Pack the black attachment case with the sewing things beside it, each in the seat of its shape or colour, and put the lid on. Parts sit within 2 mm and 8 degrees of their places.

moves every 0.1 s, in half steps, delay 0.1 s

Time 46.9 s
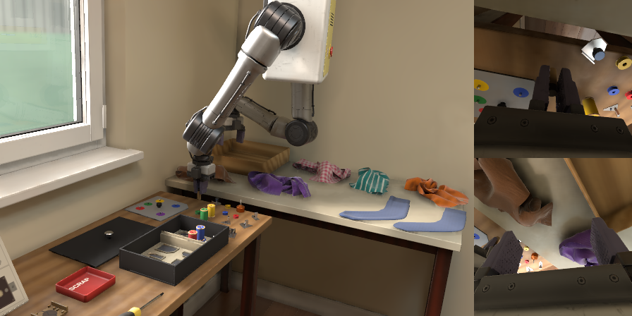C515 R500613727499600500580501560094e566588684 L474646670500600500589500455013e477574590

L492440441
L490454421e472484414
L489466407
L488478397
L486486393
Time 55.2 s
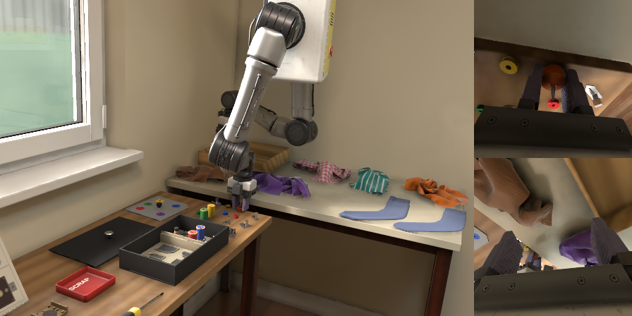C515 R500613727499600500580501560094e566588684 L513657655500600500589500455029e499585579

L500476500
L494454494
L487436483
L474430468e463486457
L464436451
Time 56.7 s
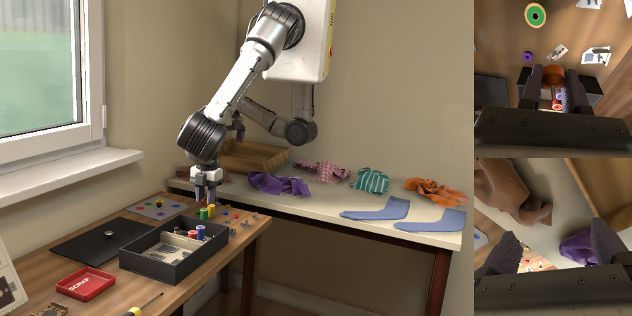C515 R500614727499600500580501560094e566588684 L478636608500600500589500455029e481562531

L438514417
L449524432
L467538453
L484548477e500502504
L496546494e499512514
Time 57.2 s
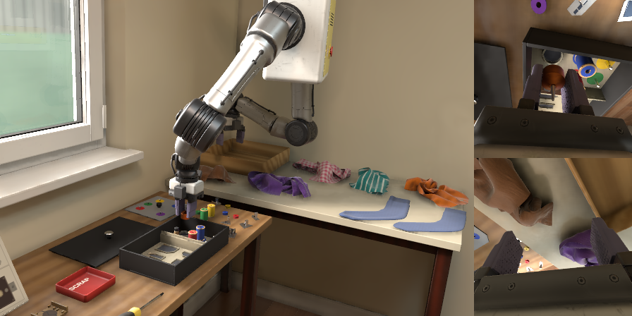C515 R500613727499600500580501560094e566588684 L467644593500600500589500455029e480556524

L500534502
L502520500
hold
L500502500
hold
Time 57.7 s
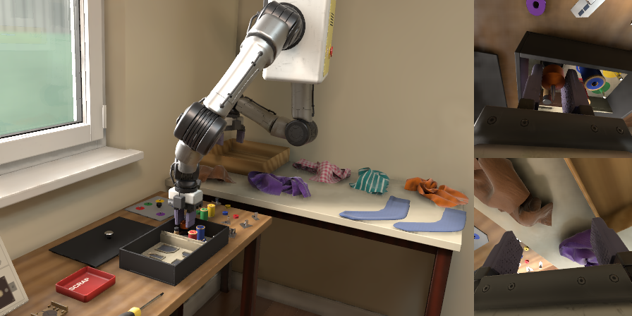C515 R500613727499600500580501560094e566588684 L467649593500600500589500455029e480558526

hold
L500514500
L500528500
L500530500
L500522500
L500516500
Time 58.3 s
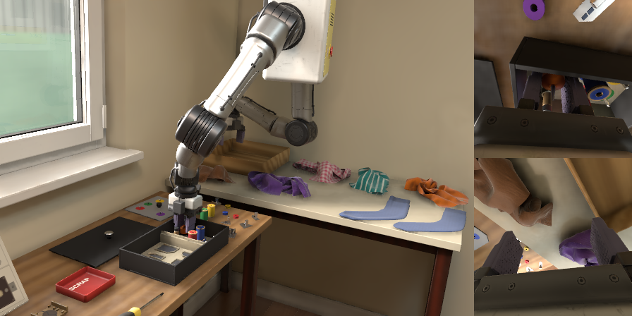C515 R500613727499600500580501560094e566588684 L467654593500600500589500455029e481560528

L500514500
hold
L498504500
hold
hold
L500500500
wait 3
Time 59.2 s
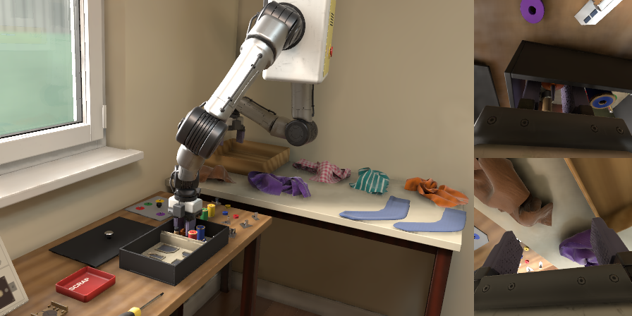C515 R500613727499600500580501560094e566588684 L467656593500600500589500455029e481561529

L500500500500500500510
hold
hold
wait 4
L500488500
L500474500
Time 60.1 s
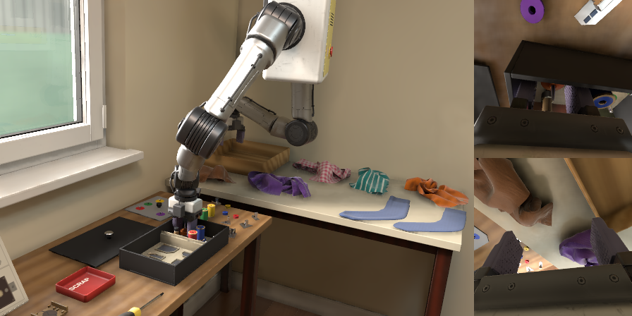C515 R500613727499600500580501560094e566588684 L467655593500600500589500455039e481561529

L498452500
L498436500500500500515
L503436508
L509452519500498500500
L513472535500490500500
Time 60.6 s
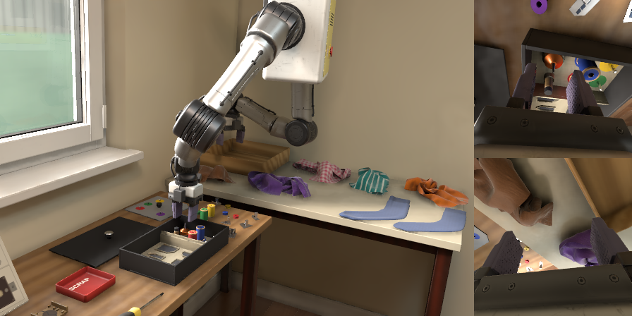C515 R500614727499600500580501560094e566588684 L468642594500600500590500456053e480556524

L516488547500482500500
L523498562500474500500
L529500572500468500500
L530502578500464500500
L528502580500462500500
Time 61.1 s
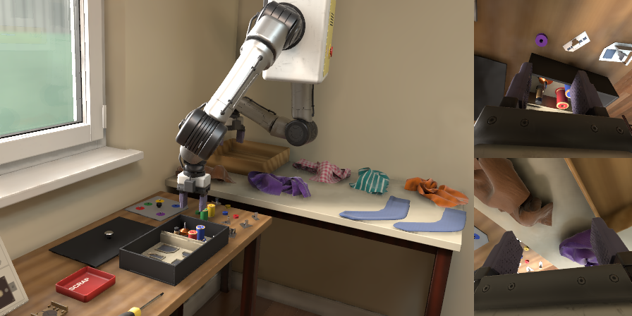C515 R500613727499600500580501560094e566588684 L474640610500600500597500478054e482565534

L528504578500464500500
L527508572500466500500
L524516560500474500500
L517522545500480500500
L510522527
